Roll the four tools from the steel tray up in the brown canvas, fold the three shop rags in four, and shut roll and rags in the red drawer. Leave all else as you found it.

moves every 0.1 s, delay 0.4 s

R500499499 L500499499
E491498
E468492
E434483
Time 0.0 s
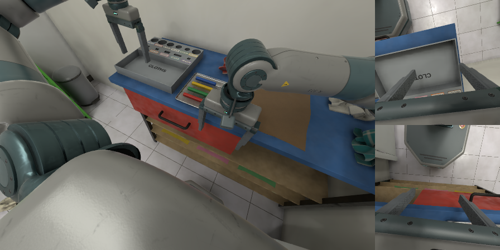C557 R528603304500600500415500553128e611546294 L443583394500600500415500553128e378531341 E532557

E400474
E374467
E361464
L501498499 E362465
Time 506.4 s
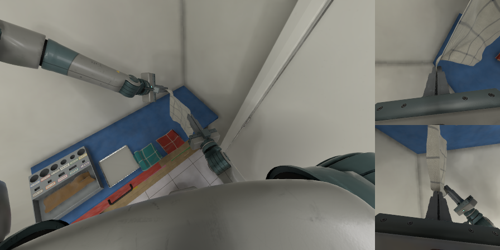C558 R503635347459514590409483462002e585650225 L471635392539567563499569428002e394529317 E488558

hold
R501503498497499497500 L500503498
R502507497493499494500 L500507498
R502510497490498492500 L499510498
R502511497489497491500 L499511499
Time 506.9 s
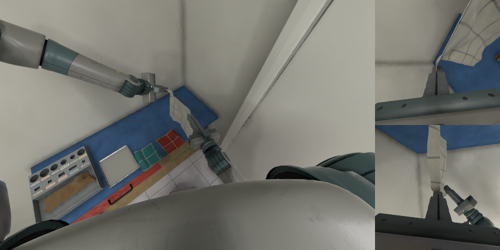C558 R503635347459514590409483462002e585650225 L471635392539567563499569428002e394529317 E488558

R502511497488497490500 L499511499
R502512497488497490500 L499511498
R501512496488497490500 L499511498
R502512496489497490500 L499511498
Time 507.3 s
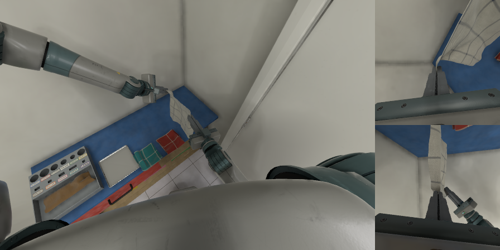C558 R503637346459520589409485462002e587650229 L470637391539567563499569428002e394530318 E488558

R502511496489497490500 L499512498
R502511496488497490500 L499512498
R502511496488497490500 L499512498
R503511496489498490500 L499511499
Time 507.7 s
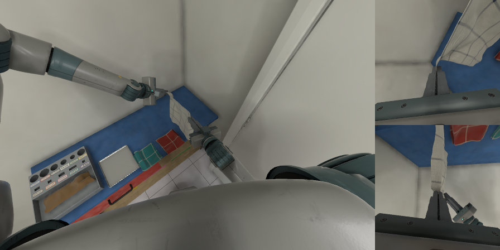C558 R504641346459535584409489461002e590651238 L470640391539567563499569428002e393534318 E488558

R502508496492498493500
R501504497495499496500
hold
hold
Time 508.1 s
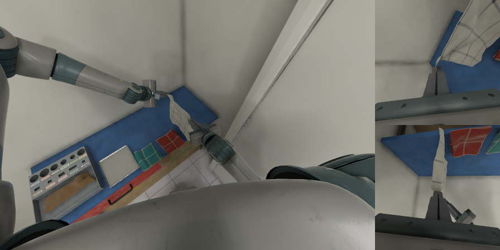C558 R505644345461549578409494459002e590651247 L470644391539567563499569428002e393538318 E488558

hold
hold
hold
hold
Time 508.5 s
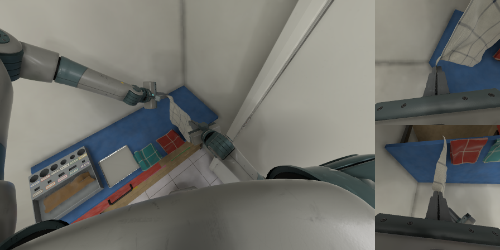C558 R505647344463557573410497458002e589652252 L470646391539567563499569428002e393540318 E488558

L500499499
R500500500
hold
hold
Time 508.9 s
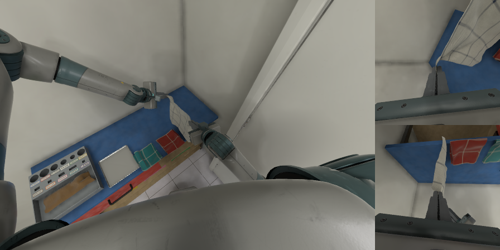C558 R505647344464557573410497458002e589652252 L470646391539567563499569428002e393540318 E488558

hold
hold
hold
L500499499
hold
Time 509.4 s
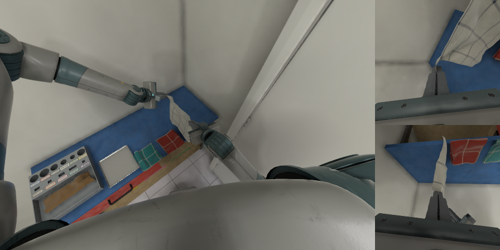C558 R505647344463557573409497458002e589652252 L470647391539567563499569428002e393540318 E488558

R501500499 L500500500
R504503501500502499500 L503504502
R507507504500503499500 L506508504500499501500
R510510506499504499500 L510511506
R512512507499504499500 L511513507
R513515508499505497500 L512515508
R513517509500505495500 L513517509
R513519510501505494500e500501500 L513518510
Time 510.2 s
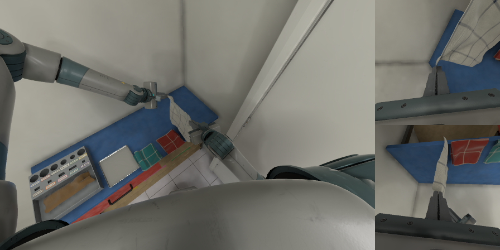C558 R506648345465558574409497459002e589652252 L470648392539567563499569428002e394541319 E488558

R514519510501505494500 L514520510
R515518510500506494500 L514518510
R515516510499506495500 L515516510
R516515511499506495500 L516514511
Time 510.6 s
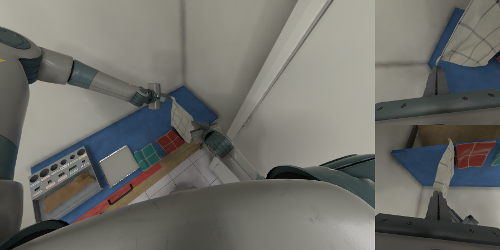C558 R509652348470559575407499463002e589652251 L474652394538567563499569427002e398544321 E488558

R516514511499506495500 L516513511
R516513512499506495500 L516514511
R516513512499506496500 L515513512
R515513512498506496500 L516513512
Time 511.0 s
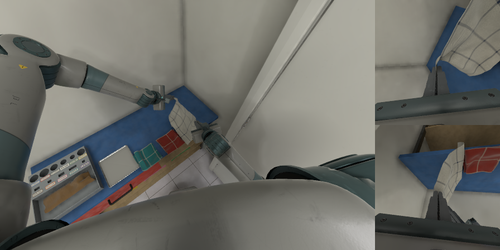C558 R514658351478561576405505468002e589652250 L478658398538567563499569427002e403550324 E488558

R515513511498506496500 L515512511
R511509507 L511508508
L506505504
hold
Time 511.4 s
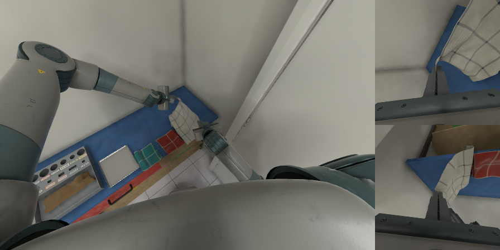C558 R519662355485563577404509474002e588652251 L483663402538567563499569427002e409555325 E488558

hold
hold
hold
hold
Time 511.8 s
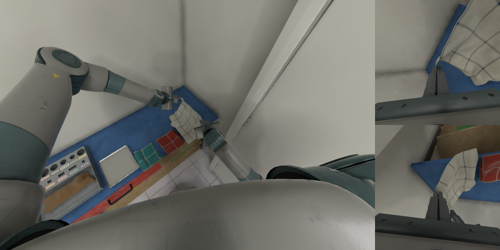C558 R522666358491564576403512479002e586652252 L487666405538567563499569427002e414559326 E488558

hold
hold
R500499499
hold
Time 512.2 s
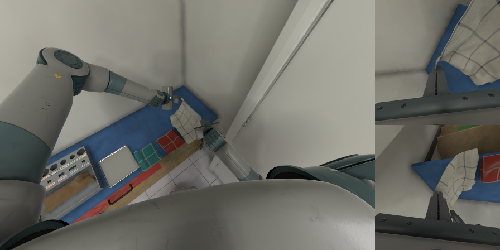C558 R523666358492564576403512479002e586652252 L487667405538567563499569428002e415559327 E488558

hold
R504499503500502499500 L504499502
R508500506500504498500 L508499505
R511500509500505497500 L512499507
R513500510501506496500 L513499509
R513500510501506496500 L514499509
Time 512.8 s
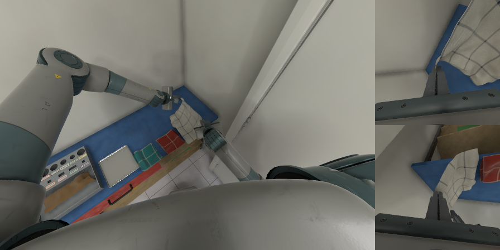C558 R523666358492564576403512479002e587652252 L487667405538567563499569428002e415559327 E488558

R514499510501506496500 L514499509
R513499510500506496500e497500511 L514499509501501499500
R514499510500506496500e497500512 L514499509
R514500510500506496500e496500512 L513499510
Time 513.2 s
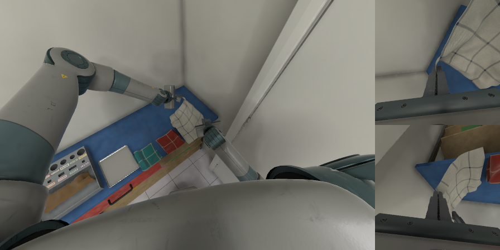C558 R526666361497564576402515484002e585653253 L491667408538567563499569427002e418559327 E488558

R513500509500505497500e495501509 L513499509
R509499507500504498500e496501507 L510498506
hold
hold
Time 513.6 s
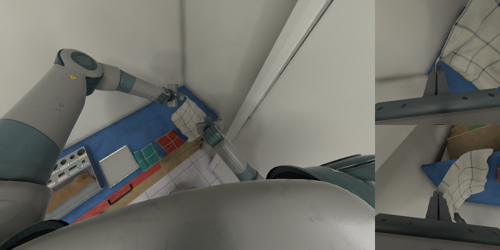C558 R530667364505564577402519490002e584653256 L495667411539567563499569428002e423560328 E488558

hold
hold
hold
hold
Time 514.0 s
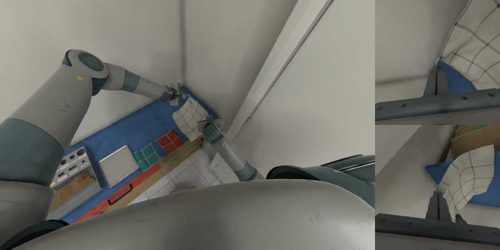C558 R533667367509564576402521494002e583653258 L498667413539566563499569428002e427561329 E488558

L499500499
hold
hold
hold
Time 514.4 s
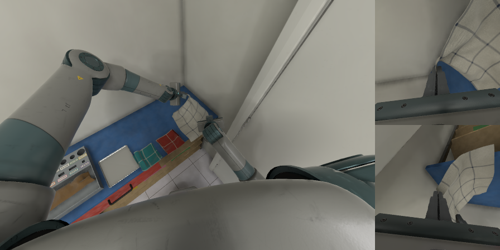C558 R533667367509564576402521494002e583653258 L498667413539566564499569428002e427561329 E488558

hold
hold
hold
L499498498
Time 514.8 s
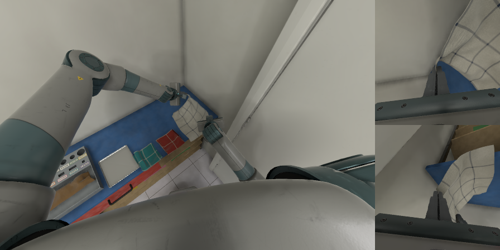C558 R533667367509564576402521494002e583653258 L498667413539566564499569428002e427562329 E488558

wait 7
R500506499 L499506500
R500513499500499499500 L500513501
R500519498 L500519501
R499520498 L500520502500500501500
R499521498500499499500 L500521501
R498520498501498499500 L499520501
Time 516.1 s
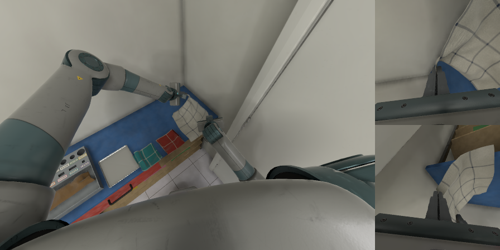C558 R533667367509564576402521494002e583653258 L498667413539566564499569428002e427562329 E488558

R494517494501495497500 L494517497
R489513490502491494500 L489513492
R485510487503487492500 L485510488
R483509485504486492500 L483508486
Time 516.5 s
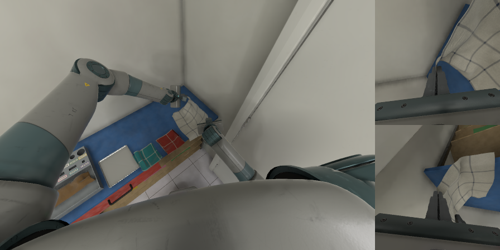C558 R533673367509564576403522493002e583653255 L498672414539567563499569428002e429568328 E488558

R482508485504485492500 L483507486e478510494
R481508485504485492500 L484507485
R482509486504485491500 L484509486501501500500
R484510486504486491500 L484511487502502501500
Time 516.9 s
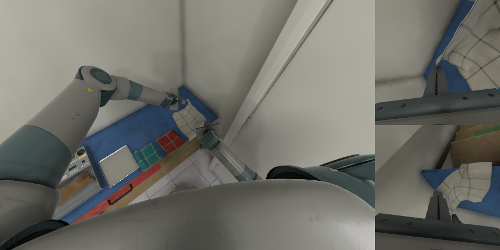C558 R531678365506563578405527486002e586653253 L496678413539567563499569428002e427572327 E488558

R484512487504487491500e511496500 L485512487503503501500
R484513487504488491500e509497500 L485512487504503502500
R485513487504488491500e508497501 L486512487504503502500
R484513486504488492500e507498500 L485512488504503502500
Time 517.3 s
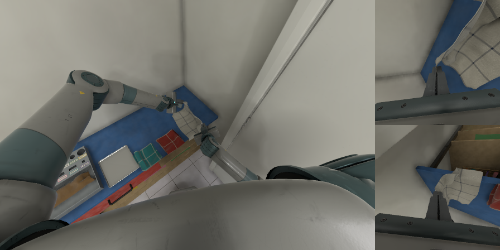C558 R526681361499559581411536473002e590651251 L491681409539567563499569428002e421575325 E488558

R484513486504488492500e506498500 L485513488504503502500
R485513487504488492500e505498501 L485513487504503501500
R486513488504489492500e504498501 L487513488504503502500
R488514489504490493500e503499500 L487514489504503502500
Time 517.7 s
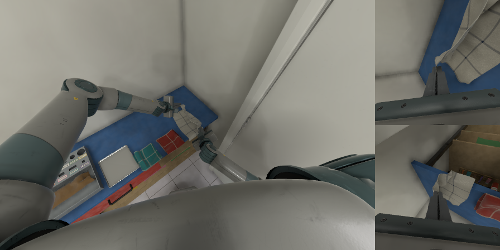C558 R521685357494556583419546463002e593650250 L486685405539565565496572430002e415580322 E488558

R488515490504490493500e502499500 L489514490505503502500
R489516490505491494500e502500500 L488516490505503502500
R489516490505491494500e501500500 L489515490505503502500
R489516490505491494500 L489515490504503502500
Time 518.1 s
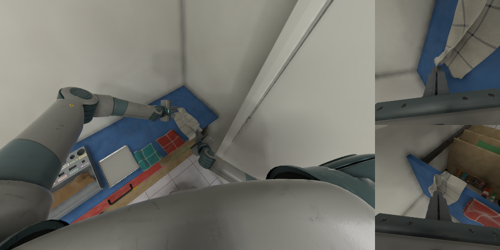C558 R516690353488553584428554456002e595650250 L482689402540564566492574433002e409585319 E488558

R489515490504491494500 L489515490504503502500
R489515491504491494500 L489514491504503502500
R492510493503493495500 L492511493
hold
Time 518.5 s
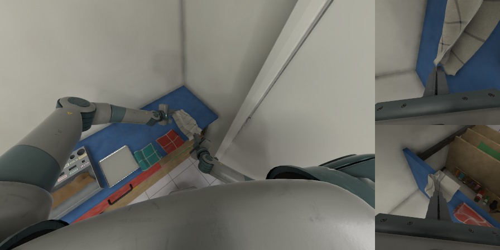C558 R513694350484550585437561452002e596649249 L478694399541561568488577437002e405592315 E488558

L498502497501501500500
L500499499
hold
hold
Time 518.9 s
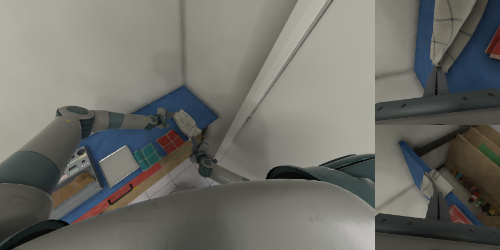C558 R510699348479547586445567450002e596649249 L475699397542559569485579441002e402598310 E488558

hold
R500495499499501501500 L500494499
R500490498499502502500 L501489499499499500500
R501485498498503502500 L501485499
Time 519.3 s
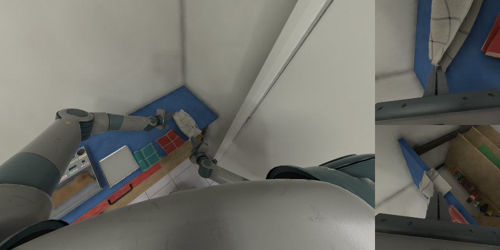C558 R509700348478547585447568449002e596649249 L475699396542559569484580441002e402599309 E488558

R501483497498503502500 L501483499498499499500
R501483498498503502500 L500483498498499499500
R500483497498503502500 L500482499498499499500
R500483498498502502500 L500483499498499499500
R500483497497502502500 L500483499
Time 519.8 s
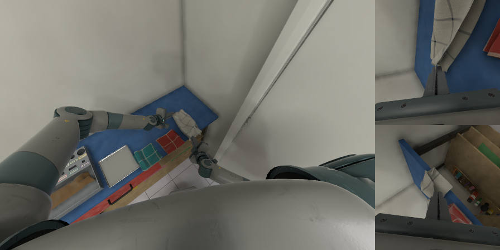C558 R509698347479548585445566449002e596649249 L475697396542559569485579441002e401596311 E488558

R501483498497503502500 L500483499498499499500
R501483498497503503500 L500483499
R501483498498503503500e500499504 L500483499498498499500
R501484498498503502500 L500484499
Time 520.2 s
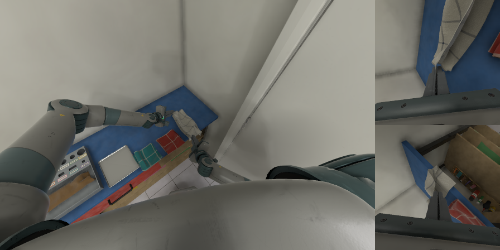C558 R509693347480549585442564449002e596649249 L475692396542560568487578439002e400591313 E488558

R501487498 L501488499
R500492498499501501500 L501492499
L500496499
R500498499
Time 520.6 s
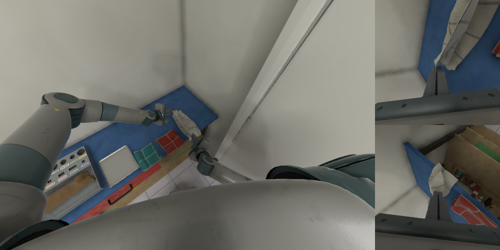C558 R510688346481552584439561449002e596649249 L475688396542561567488577437002e399585315 E488558

hold
hold
hold
hold
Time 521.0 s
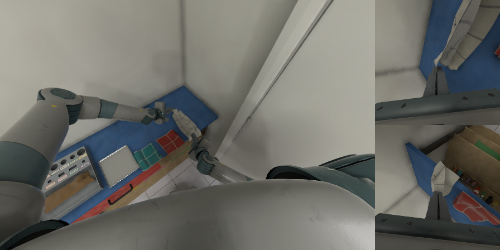C558 R510685346482553583437559449002e596649249 L475685396541562567489577437002e399582316 E488558

R506495504498504502500 L507494504498499499500
R513490510496509505500 L513490509497498498500
R518486515495513507500 L519486514495496498500
R520485516494515508500 L521484516495496498500
R521485517494515509500 L521483517495496498500
R521485516494516509500 L521483516495496498500
R521484516494516509500 L521484516494496497500
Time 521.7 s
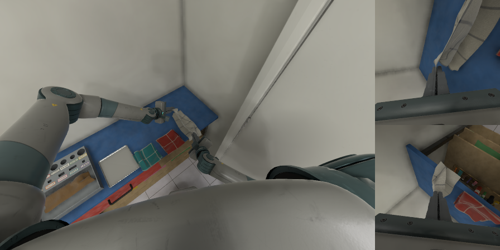C558 R511684347484553583435557450002e596649250 L477684397541562567490576436002e401581317 E488558

R521485516494516508500 L521485516495495497500
R521491517495516507500 L520491516496497498500
R521497517496517506500e482505509 L521497516498498499500
R521503517497518506500e480506508 L521503516
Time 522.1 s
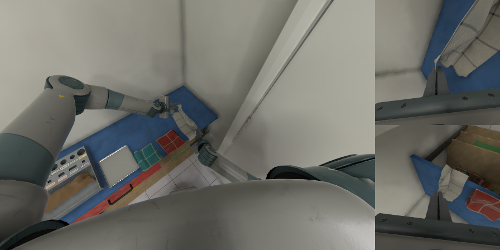C558 R518680353492558581423547458002e593650251 L483679402540565565495572431002e408575322 E488558

R520506517498518506500 L520505516
R520507517498518505500 L520506516
R520507516498518505500 L520506516
R520506516497518505500 L520506516
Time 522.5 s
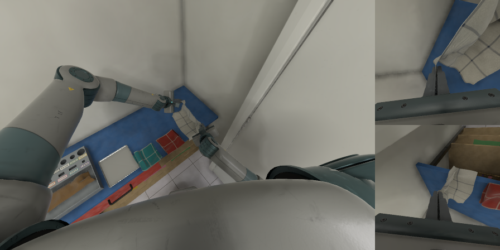C558 R524677358500562578413539470002e588652253 L489676408539567563499569428002e418570326 E488558

R520507515498518505500 L519507515
R515511511498513504500 L515511511
R509515506499508502500 L509515506
R504518502 L503518502
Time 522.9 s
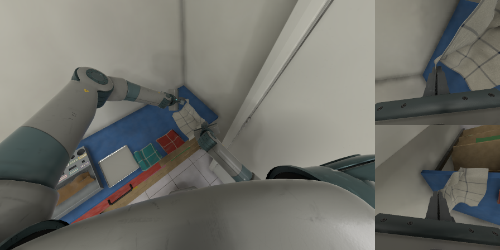C558 R530679364511565576406532486002e582653254 L496678413539567563499569427002e427573327 E488558

R501519500 L501519499
R500514499 L500513499
R500508499
hold
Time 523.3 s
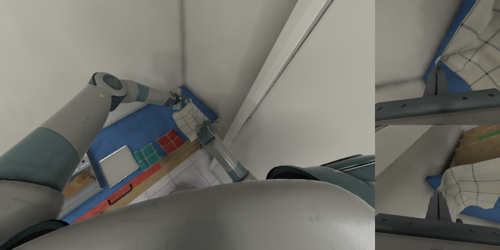C558 R536682368520567572404528500002e576654256 L501682417539567563499569427002e435578326 E488558

hold
hold
hold
hold
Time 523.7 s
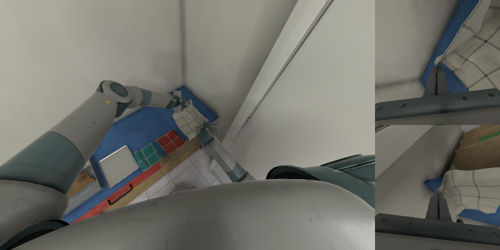C558 R536687368520567571404528501002e576655255 L501687418539567563499569427002e438583325 E488558

hold
R495500495502496499500 L495501495
R491501491503491497500 L491502491
R487503488504488496500 L486503488
R485503486505486496500e522496492 L485503486
R484504486505486496500 L485503485
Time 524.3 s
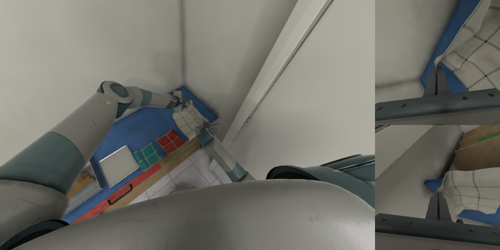C558 R536687368520567571404528501002e576655255 L501687418539567563499569427002e438584324 E488558

R484503486505485496500 L485504486
R484504485504485496500 L485504486
R485504485504485496500 L484504486e478507494
R484505485504486495500 L484504486501501500500
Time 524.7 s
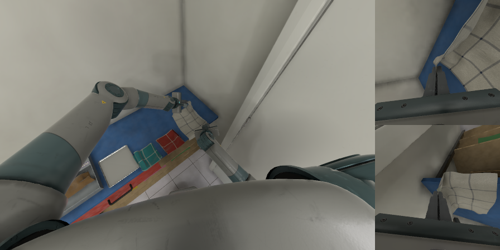C558 R533688365515564575405531492002e580654252 L498688415539567563499569427002e433584324 E488558

R484505486504486493500 L484504486502502501500
R483506486504487492500 L484505486503503501500
R484506486504487492500 L484506486504503501500
R484506486504487492500 L484507485504503502500
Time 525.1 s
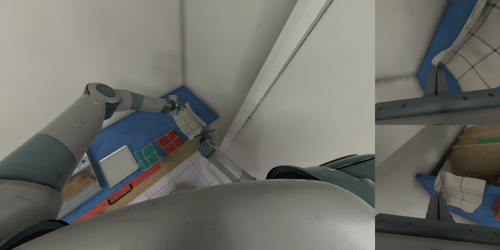C558 R528690361506560580409536479002e587652249 L494690411539567563499569427002e426584323 E488558

R484506486504487492500 L485506486504503502500
R484506486503487492500 L484506486504503502500
R484507486503487492500 L485506486504503502500
R485508486504487492500 L484508486505504502500
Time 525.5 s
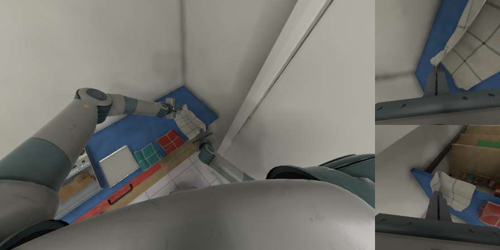C558 R524692357499556583416544469002e590651248 L489692407540566564497571429002e419588321 E488558

R484510486505486492500 L484509486505504502500
R484510486506486492500 L484510486506504502500
R484511486506486492500e507498503 L484510486506504502500
R484511486506487492500e506499504 L485511486506504502500
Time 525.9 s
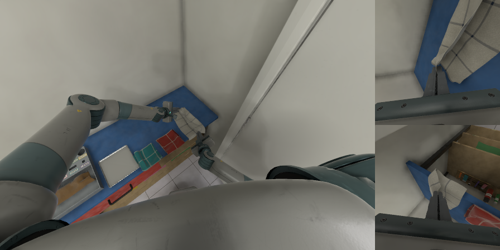C558 R519694353492554584425552459002e593650247 L484694403540564565493573432002e412591317 E488558

R485510487506488492500 L485510487506504503500
R489508490504491494500 L489507490
hold
hold
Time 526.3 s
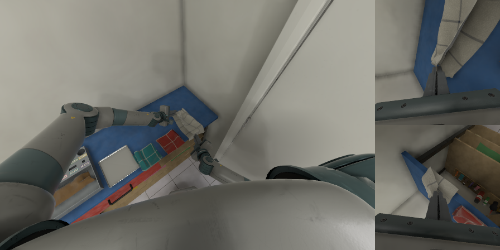C558 R514697349484550585436561453002e595650247 L479698399542561567489577437002e406597312 E488558

hold
R500499499
hold
L499499499
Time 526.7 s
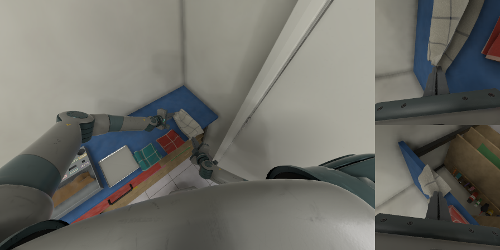C558 R510700346478547586446567450002e597649248 L476700396543559569485579441002e402601308 E488558

R499500498501499499500 L497500498501501500500
R498501498502499498500 L495501497501502499500
R497502497502498498500 L493502496501503499500
R497503497502498497500 L492502495502503499500
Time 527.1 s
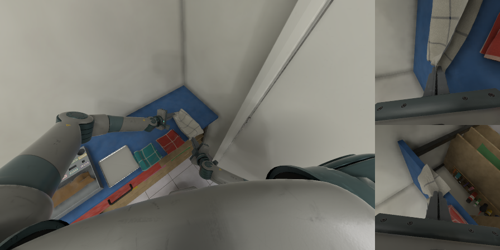C558 R510700346478547585446567449002e597649248 L475700396543559569484580441002e401601308 E488558

R497503496503498497500 L492502495502503499500
R497503496503497497500 L492501495502503499500
R497503496 L492501495502504499500
R497502497502498498500 L493501495
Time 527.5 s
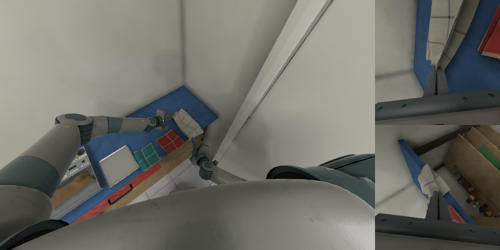C558 R509701346478546586448569450002e596649247 L474701395544558568484580442002e400603306 E488558

R498502497 L495501496
R498501498501499499500
L498499499501501500500
R500499499
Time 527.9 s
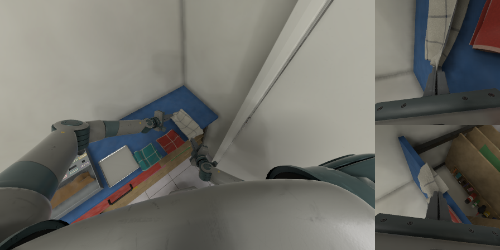C558 R509702345477544587451572450002e596649247 L472701394547557568483581444002e397606302 E488558

hold
hold
hold
hold
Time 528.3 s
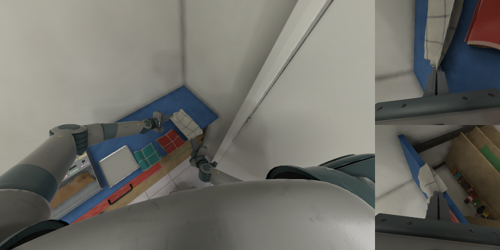C558 R508702345476544587453573450002e596650247 L471702394548556568482582445002e395609300 E488558

hold
L501498500
hold
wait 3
R503494501499502501500 L504492502499499500500
